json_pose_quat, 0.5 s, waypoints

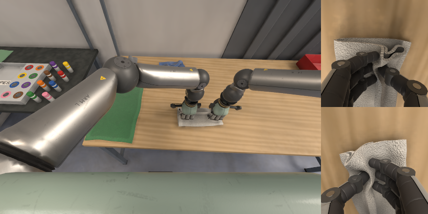R 492 -307 833, 10 0 -100, -99 4 -10, 8, tips 0 -17 144, 23 0 145, 0 8 147, -23 1 146. L 495 -149 833, 9 -1 -100, 99 -5 9, 5, tips 0 15 144, 23 -2 145, 0 -8 148, -23 -1 145. Base. Head 0 57. Camera 125 -2 1498, 54 0 -84, 0 -100 0
{"right": {"position": [0.492, -0.307, 0.833], "rotation": [0.034, -0.692, 0.721, -0.034], "gripper": 0.008, "thumb": [0.000, -0.017, 0.144], "index": [0.023, 0.000, 0.145], "middle": [0.000, 0.008, 0.147], "ring": [-0.023, 0.001, 0.146]}, "left": {"position": [0.495, -0.149, 0.833], "rotation": [0.035, 0.723, 0.689, 0.028], "gripper": 0.005, "thumb": [0.000, 0.015, 0.144], "index": [0.023, -0.002, 0.145], "middle": [0.000, -0.008, 0.148], "ring": [-0.023, -0.001, 0.145]}, "base": [0.000, 0.000, 0.000], "head": [0.000, 1.000]}

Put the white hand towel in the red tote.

{"right": {"position": [0.491, -0.307, 0.831], "rotation": [0.001, -0.693, 0.721, 0.000], "gripper": 0.000, "thumb": [0.000, -0.007, 0.140], "index": [0.023, -0.004, 0.144], "middle": [0.000, 0.000, 0.144], "ring": [-0.023, -0.004, 0.144]}, "left": {"position": [0.494, -0.149, 0.830], "rotation": [0.003, 0.724, 0.690, -0.005], "gripper": 0.000, "thumb": [0.000, 0.004, 0.140], "index": [0.023, 0.000, 0.144], "middle": [0.000, 0.002, 0.144], "ring": [-0.023, 0.002, 0.144]}}
